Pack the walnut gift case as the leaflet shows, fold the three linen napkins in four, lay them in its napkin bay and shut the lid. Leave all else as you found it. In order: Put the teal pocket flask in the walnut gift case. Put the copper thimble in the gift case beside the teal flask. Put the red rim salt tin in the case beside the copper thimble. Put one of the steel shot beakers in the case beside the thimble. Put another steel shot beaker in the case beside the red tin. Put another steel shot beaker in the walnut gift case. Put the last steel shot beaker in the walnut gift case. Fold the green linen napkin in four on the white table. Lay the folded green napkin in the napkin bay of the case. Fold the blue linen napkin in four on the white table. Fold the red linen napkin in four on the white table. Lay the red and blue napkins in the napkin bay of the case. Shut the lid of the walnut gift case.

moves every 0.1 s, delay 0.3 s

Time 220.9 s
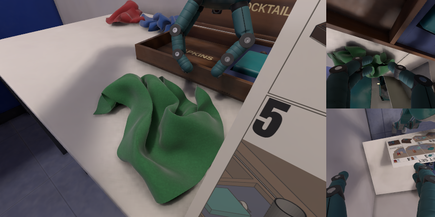C543 R603426194500600501431500572126t500425646i512574647m488574647e558398142 L516529307480584450593500462032t500524644i512476646m488475646e453476339 E546543

L497511493
L497510493
L497508495
L498506497
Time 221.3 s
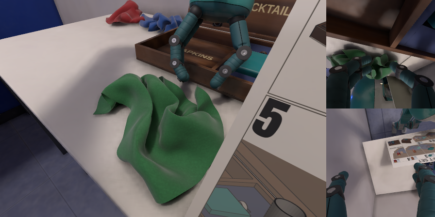C543 R603426194500600501431500572126t500425646i512574647m488574647e557398142 L515534305477582448591499459036t500527646i512474647m488475647e454479338 E546543

L500503498
L500501499
hold
L500500500
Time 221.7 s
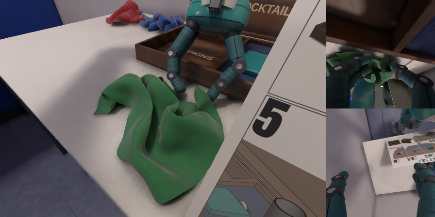C543 R603426194500600501431500572126t500425646i512574647m488574647e558398142 L514537303477582448591500459036t500527646i512474647m488475647e453481338 E546543

Lt500495500i500505500m500505500
hold
Lt500495500i500505500m500505500
Lt500495500i500505500m500506500
Lt500495500i500505500m500505500
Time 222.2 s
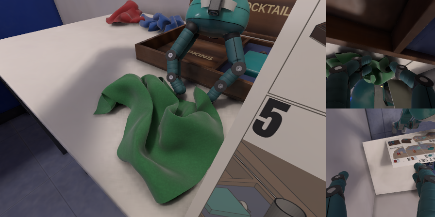C543 R603426194500600501431500572126t500425646i512574647m488574647e558398142 L514537303477582448591500459031t500525646i512476647m488477647e453481338 E546543

Lt500495500i500505500m500506500
Lt500495500i500505500m500506500
Lt500495500i500505500m500506500
Lt500495500i500505500m500506500
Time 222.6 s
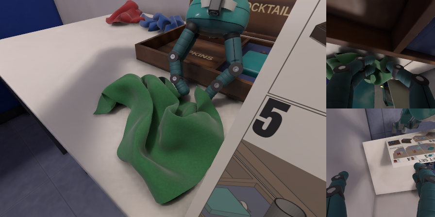C543 R603426194500600501431500572126t500425646i512574647m488574647e558398142 L514537303477582448591500459019t500518646i512482647m488483647e453481338 E546543

Lt500495500i500506500m500506500
Lt500495500i500506500m500506500
Lt500495500i500506500m500506500
Lt500495500i500506500m500506500
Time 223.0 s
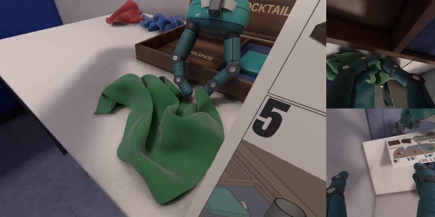C543 R603426194500600501431500572126t500425646i512574647m488574647e558398142 L514537303477582448591499459006t500512646i512488647m488490647e453481338 E546543

Lt500495500i500506500m500506500
Lt500494499i500507499m500505499
Lt500493497i500506497m500507497
Lt500483491i500514493m500514493
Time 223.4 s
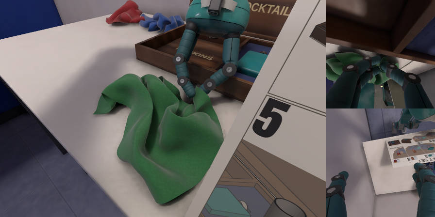C543 R603426194500600501431500572126t500425646i512574647m488574647e558398142 L514537303477582448591499459000t500508646i512494648m488495648e453481338 E546543

Lt500475486i500520490m500521489
Lt500473484i500522489m500522488
Li500522488
hold
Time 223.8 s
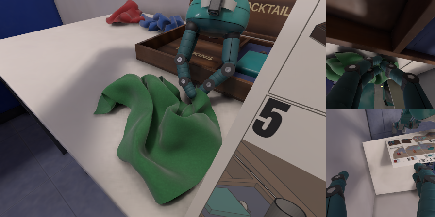C543 R603426194500600501431500572126t500425646i512574647m488574647e558398142 L514537303477582448591499459000t500507646i512495648m488497648e453481338 E546543

hold
hold
hold
hold
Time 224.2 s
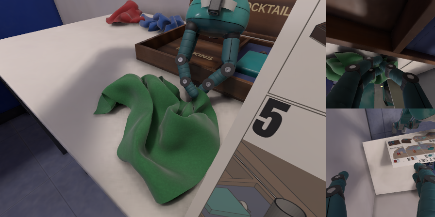C543 R603426194500600501431500572126t500425646i512574647m488574647e558398142 L514537303477582448591499459000t500506646i512496647m488499647e453481338 E546543

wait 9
L500497501
L500493502501500500500
L499488502502500499500
L499485503503500499500
L499483504503500499500
L499483503502500499500
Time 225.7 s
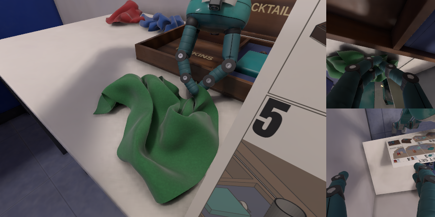C543 R603426194500600501431500572126t500425646i512574647m488574647e558398142 L514534303477583449591499459000t500506646i512496647m488499647e452479338 E546543

L499483504502500499500
L499484504502500499500
L500487503502500499500
L500491502
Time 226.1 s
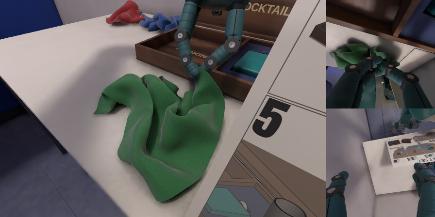C543 R603426194500600501431500572126t500425646i512574647m488574647e558398142 L513527305479585452591500459000t500506646i512496647m488499647e451474339 E546543

L500495501501500500500
hold
hold
hold
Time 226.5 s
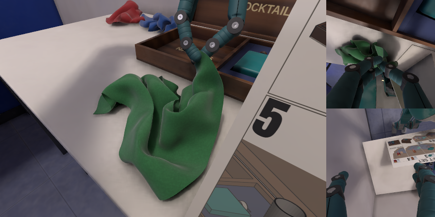C543 R603426194500600501431500572126t500425646i512574647m488574647e558398142 L513523306480587454591500459000t500506646i512496647m488499647e450472340 E546543

hold
hold
hold
hold
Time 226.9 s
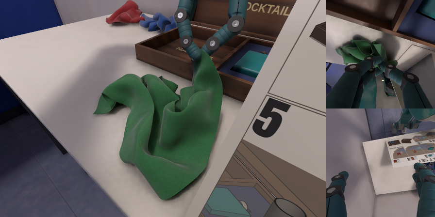C543 R603426194500600501431500572126t500425646i512574647m488574647e558398142 L513523306480587454591500459000t500506646i512496647m488499647e450472340 E546543

hold
hold
hold
hold
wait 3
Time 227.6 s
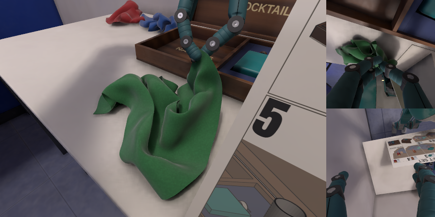C543 R603426194500600501431500572126t500425646i512574647m488574647e558398142 L513523306479587454591500459000t500506646i512496647m488499647e450472340 E546543

hold
hold
hold
hold
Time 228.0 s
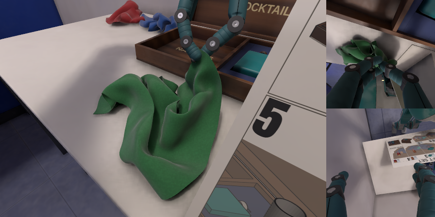C543 R603426194500600501431500572126t500425646i512574647m488574647e558398142 L513523306479587454591500459000t500506646i512496647m488499647e450472340 E546543

hold
hold
hold
hold
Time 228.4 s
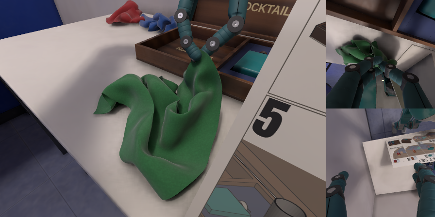C543 R603426194500600501431500572126t500425646i512574647m488574647e558398142 L513523306479587454591500459000t500506646i512496647m488499647e450472340 E546543

L499497500501500500500
L498493501502500499500e497491501
L496487501503500498500
L495482502505500498500
L494478502506500498500
L493475503507500497500
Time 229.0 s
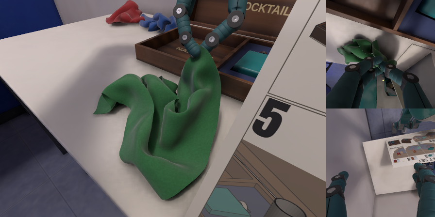C543 R603426194500600501431500572126t500425646i512574647m488574647e557398142 L512520306481588457591500459000t500506646i512496647m488499647e449469340 E546543

L492474503507500497500
L492474503507500497500
L494474503506500497500
L494474503506500497500
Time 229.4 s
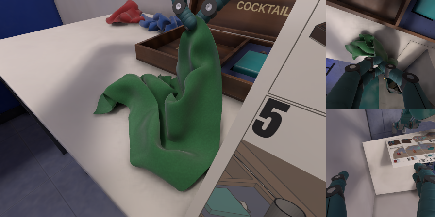C543 R603426194500600501431500572126t500425646i512574647m488574647e557398142 L509509308485593466591500459000t500506646i512496647m488499647e445462340 E546543

L494474504505500498500
L495474504505500498500
L496474504504500498500
L497474504504500499500
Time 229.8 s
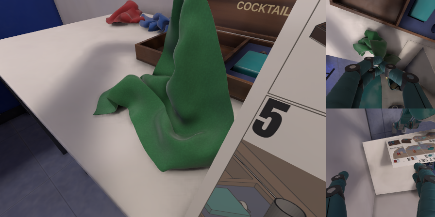C543 R603426194500600501431500572126t500425646i512574647m488574647e558398142 L507498309489596475591500459000t500506646i512496647m488499647e441455340 E546543

L497474505504500499500
L497474505503500499500e498485497
L498474505503500499500i500521489e497481496
L498475505503500499500e496479495
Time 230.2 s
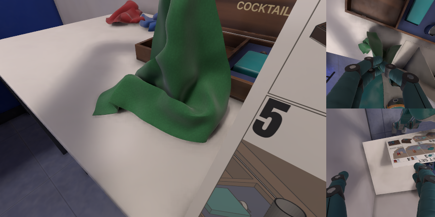C543 R603426194500600501431500572126t500425646i512574647m488574647e558398142 L505487311492598481591500459000t500506646i512496647m488499647e440449339 E546543

L498475505503500499500e497482496
L497474505503500499500e497482495
L497474506503500499500e496480494
L498473505504500498500e495479493
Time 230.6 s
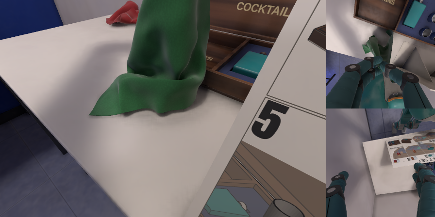C543 R603426194500600501431500572126t500425646i512574647m488574647e557398142 L504476314494599485591500459000t500506646i512496647m488499647e438441337 E546543

L498477504503501499500e497483494
L498479504503500499500e498487495
L499485504502500499500e498490496
L499491503e498492497
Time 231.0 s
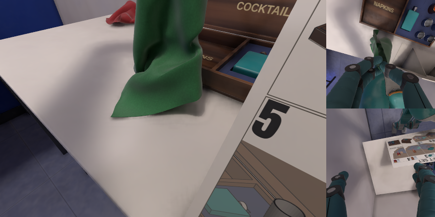C543 R603426194500600500431500572126t500425646i512574647m488574647e557398142 L503465316495599490591500459000t500505646i512496647m488499647e437433335 E546543

Le499495498
hold
hold
hold
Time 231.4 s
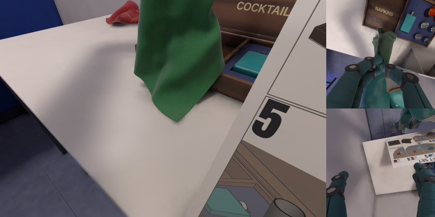C543 R603426194500600500431500572126t500425646i512574647m488574647e558398142 L502460317496600492591500459000t500505646i512496647m488499647e436429333 E546543

hold
hold
hold
hold
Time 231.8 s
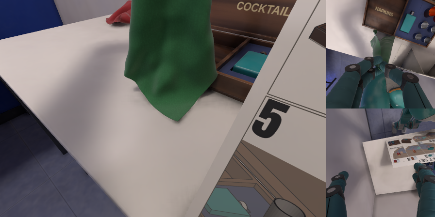C543 R603426194500600501431500572126t500425646i512574647m488574647e557398142 L503460317496600492591500459000t500505646i512496647m488499647e436429333 E546543

hold
hold
hold
hold
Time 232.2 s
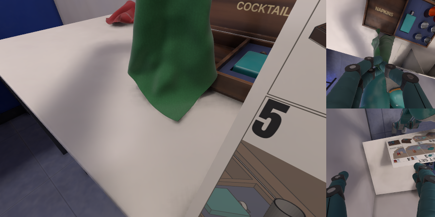C543 R603426194500600501431500572126t500425646i512574647m488574647e557398142 L502460317496600492591500459000t500505646i512496647m488499647e436429333 E546543

hold
hold
hold
hold
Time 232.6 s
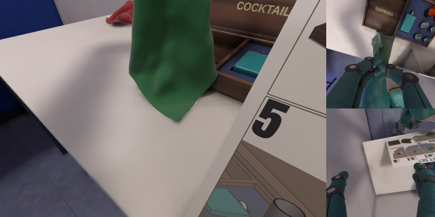C543 R603426194500600501431500572126t500425646i512574647m488574647e557398142 L502460317496600492591500459000t500505646i512496647m488499647e436429333 E546543

hold
hold
hold
B499502500
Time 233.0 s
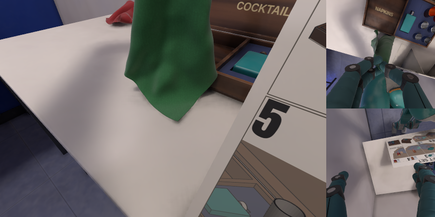C543 R603426194500600501431500572126t500425646i512574647m488574647e557398142 L503460317496600492591500459000t500505646i512496647m488499647e436429333 E546543

B499505501
B499508501
B498511502
B497514502
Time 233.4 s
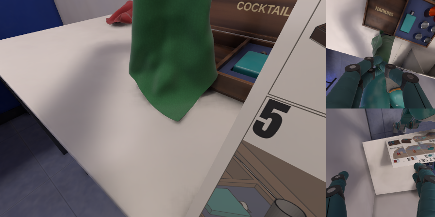C543 R603426194500600501431500572126t500425646i512574647m488574647e557398143 L502460317496600492591500459000t500505646i512496647m488499647e435429334 E546543

B497517503
B497519503
B496521503
B496524504
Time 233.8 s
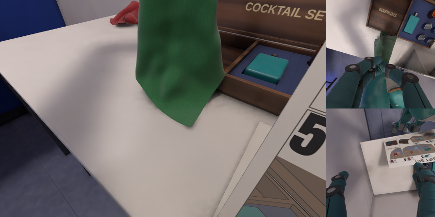C543 R602425196500600501431500572126t500425646i512574647m488574647e557397144 L501459318496600492591500459000t500505646i512496647m488499647e434428334 E546543

B495526504
B495528505
B494530505
B494532505
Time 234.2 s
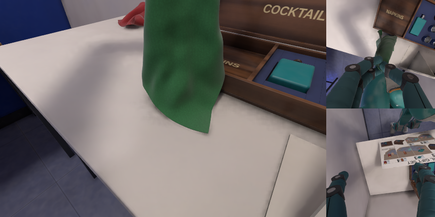C542 R601425197500600501430500572126t500425646i512574647m488574647e556397145 L500459319496600492591500460000t500505646i512496647m488499647e433428334 E546543

B494534505
B494535506
B493536506
B493537506
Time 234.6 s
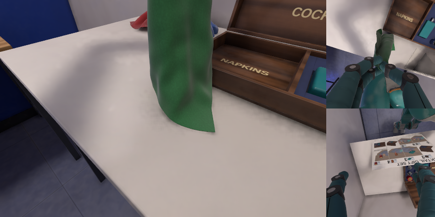C543 R602429198500600501430500571126t500425646i512574647m488574647e557401145 L499463319496600492592500461000t500505646i512496647m488499647e431432334 E546543

B493539506
B493539506
B492540506
B492540507
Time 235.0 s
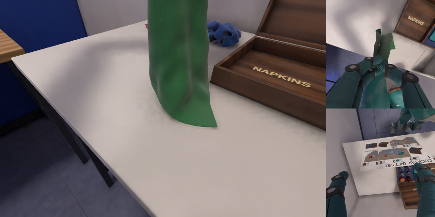C543 R602425198500600501430500571126t500425646i512574647m488574647e557397145 L499460319496600492592500460000t500505645i512496647m488499647e432429334 E546543

B493540507
B493540506
B493539506
L500500500 B493539506
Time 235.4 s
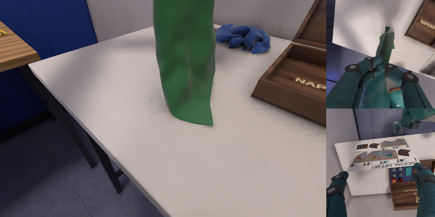C543 R601425195500600501429500571126t500425646i512574647m488574647e557397143 L497459316497600492592500461000t500505645i512496647m488499647e430428330 E546543

B493538506
B493537506
B493536506
B493535506
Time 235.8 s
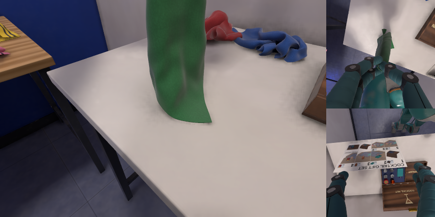C543 R601426196500600501430500571126t500425646i512574647m488574647e557398144 L499461318496600492592500460000t500505645i512496647m488499647e432430333 E546543

B494533505
B494531505
B495529505
B495527505
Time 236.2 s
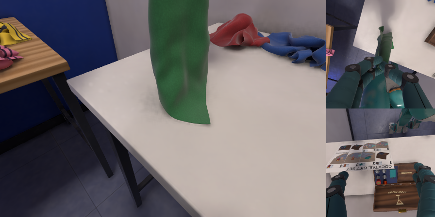C543 R604422196500600501431500572126t500425646i512574647m488574647e559394144 L503456319496600492591500459000t500505645i512496647m488499647e436425335 E546543

B495525504
B496522503
B497520503
B497518503
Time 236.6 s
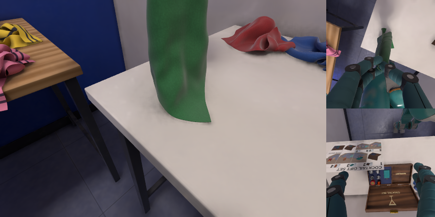C543 R602427197500600500430500571126t500425646i512574647m488574647e557399144 L500461318496600491592500460000t500505645i512496647m488499647e433430333 E546543

B497515503
B498512502
B498509501
B499506501
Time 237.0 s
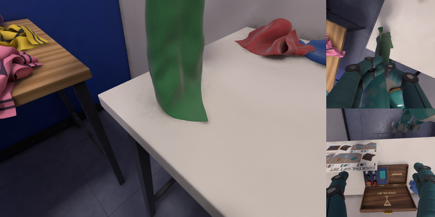C543 R603426196500600500430500571126t500425646i512574647m488574647e559398143 L500461317497600491592500460000t500505645i512496647m488499647e434430331 E546543

B499503501
hold
hold
hold
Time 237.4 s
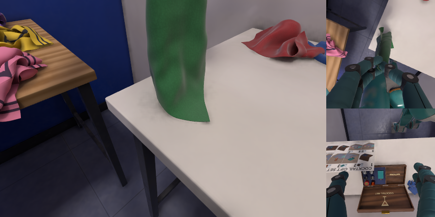C544 R606427194500600501430500572126t500425646i512574647m488574647e562399142 L504461316496600492592500460000t500505645i512496647m488499647e438430331 E546543

hold
hold
hold
hold
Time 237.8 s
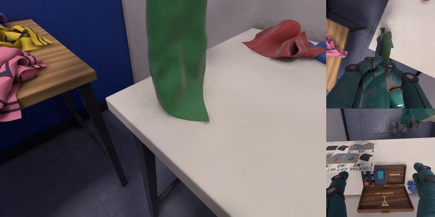C544 R607427194500600501430500572126t500425646i512574647m488574647e562399142 L505461316496600492592500460000t500505645i512496647m488499647e438430331 E546543

hold
E492491
E470467
E442436
E419410
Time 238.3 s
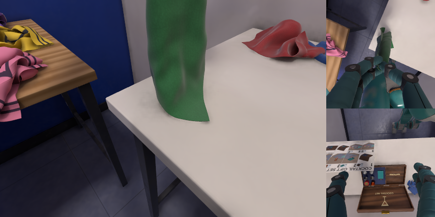C544 R607427194500600501430500572126t500425646i512574647m488574647e562399142 L505461316496600492592500460000t500505645i512496647m488499647e438430331 E546543

E413403
E427419
E455450
hold
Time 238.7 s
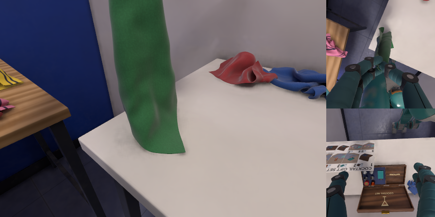C534 R608428210500600501420500560126t500425646i512574647m488574647e572400151 L488462314498600491597500474000t500505645i512496647m488499647e420431319 E532527

hold
hold
hold
hold
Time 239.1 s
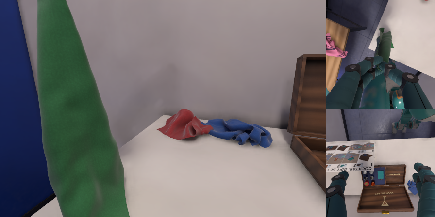C515 R609437243500600501407500535126t500425646i512574647m488574647e590409176 L465472310500600491600500502000t500505645i512496647m488499647e398441296 E520515

hold
hold
hold
hold
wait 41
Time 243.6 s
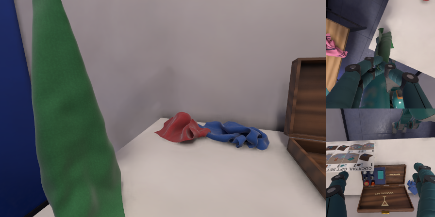C514 R609438244500600501406500534126t500425646i512574647m488574647e591410178 L464472310500600491600500504000t500505645i512496648m488499647e397441294 E520514

hold
hold
hold
R498502501501499500500t500501500i500499500m500499500 L501498500500499500500
R494505503502497499500t500510500i500490500m500490500e507505496 L503497501500497500500
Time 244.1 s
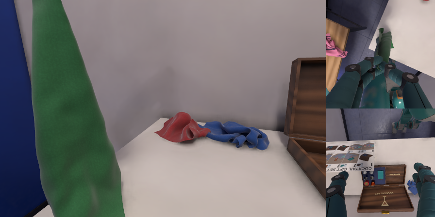C514 R609438244500600501406500534126t500425646i512574647m488574647e591410178 L464472310500600491600500504000t500505645i512496648m488499647e397441294 E520514

R489509506504495498500t500512500i500488500m500488500e512509493 L506494502499494500500
R485513509506493498500t500511499i500489499m500489499e516513492 L508491504498491500500e508492501
R480516511508491498500t500508499i500490499m500490499e518515491 L511488504498488500500e510487499
R477518513509490498500t500506500i500489500m500489500e516513491 L513486505499486500500e512488500
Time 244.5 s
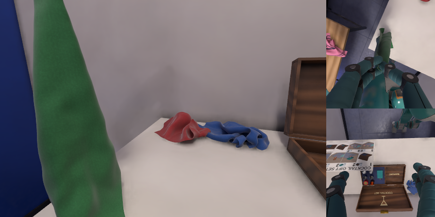C514 R607439245501600503405500531119t500431646i512567647m488567647e594411176 L465471310501600491600500507000t500505645i512496648m488499647e399440295 E520514

R475519514509489499500t500505500i500488500m500488500 L513485505499486500500
R475521514509488499500t500506500i500488500m500488500 L512485505498486499500
R475521514510488499500t500507500i500488500m500488500 L513486506498485499500
R475519514510489500500t500508500i500495500m500495500 L513486506499485499500t500477486
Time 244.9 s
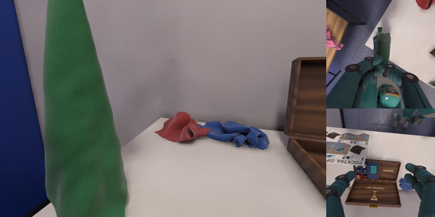C514 R598446250503599515402501518094t500442646i512553647m488553647e600416172 L470465312503599489597500525000t500504645i512496648m488499647e404435295 E520514

R477519513510489501500t500509500i500495500m500495500 L513487505499486499500
R478519513509490501500t500509500i500496500m500496500 L512487505498486499500
R480518512509491501500t500504500i500499500m500499500 L512489505498485499500
R482517511508491501500t500504500i500494500m500494500 L511490505498485498500
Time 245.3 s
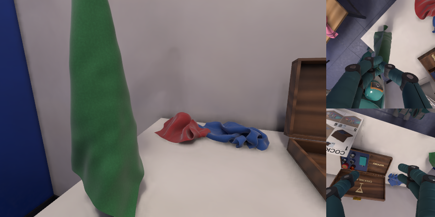C514 R588455257501596528400501501075t500450646i512542647m488542647e604421170 L476460314507599487589500545000t500504645i512496647m488500647e409433296 E520514

R484516510507492501500i500499500m500499500 L510492505498486498500
R486515510507493501500t500506500i500496500m500496500 L509493505498486498500
R488514509506493501500t500515498i500490499m500490499 L509495506498486498500
R490513509506494502500t500502500i500501500m500501500 L509496506498486497500
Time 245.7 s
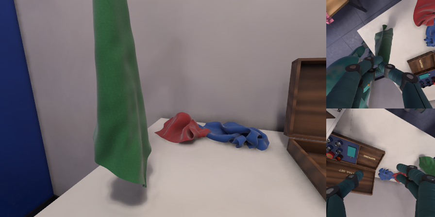C514 R579463262495592540401500488063t500457646i512538647m488538647e607424170 L481455316512598486577500564000t500503645i512496647m488500646e413431297 E520514

R492513508506495502500t500497500 L508497505498486497500
R493512507505496501500 L507498505498486497500
R494511506504496501500 L507499505498485497500
R494511507504496501500 L506500505498485496500e497497498
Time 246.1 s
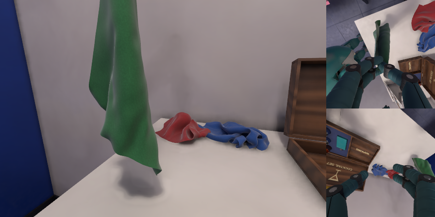C514 R574469267490588547402500479052t500465645i512534646m488534646e610427170 L485453319518597485562500578000t500503644i512497647m488500646e415430297 E520514

R494511507505496502500 L507499505498486496500
R494511507505496502500 L507499505499486496500
R494510506504496501500 L507498505499486496500
R494511506504496501500 L506499505499486497500
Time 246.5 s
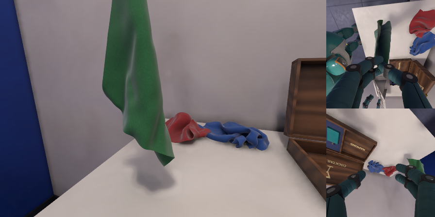C514 R571474270485584552404500473060t500461645i512538647m488538647e612430171 L488452321526596487544500590000t500502644i512497647m488500646e414430296 E520514

R494511507505496502500 L506499505499486496500
R494511507505496502500 L507499505499486496500
R494511507504496502500 L508499505499485496500
R495511507504496501500 L508500504500485496500
